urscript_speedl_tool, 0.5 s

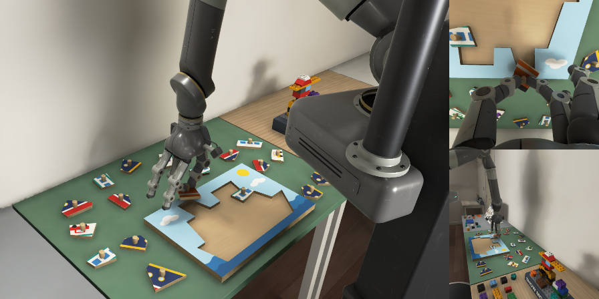R -38 698 963, 0 100 0, -69 0 -72, 7, tips 0 -17 176, 30 94 177, 0 13 178, -30 95 176. Base. Camera 782, 4 52 85, 100 -9 0

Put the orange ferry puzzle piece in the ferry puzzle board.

speedl(in_tool([0.073, -0.001, 0.013, 0.01, 0.00, -1.07]), a=5)
rq_move(255)
set_thumb([0.000, 0.000, 0.000])
set_index([0.000, 0.000, 0.000])
set_middle([0.000, 0.000, 0.000])
set_ring([0.000, 0.000, 0.000])
set_base([0.000, 0.000, 0.000])
